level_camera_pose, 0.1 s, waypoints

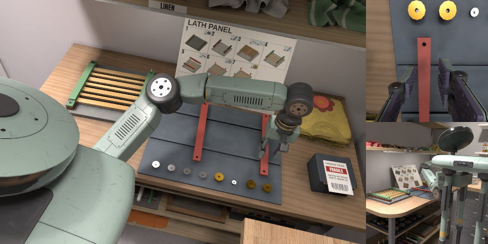R 345 782 531, -1 100 0, -98 -1 20, 34. Base. Camera 1682, 6 77 63, 100 -8 0
R586695383499600500402499520034 B500500500

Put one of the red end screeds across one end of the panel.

R587696382500600500402500520034
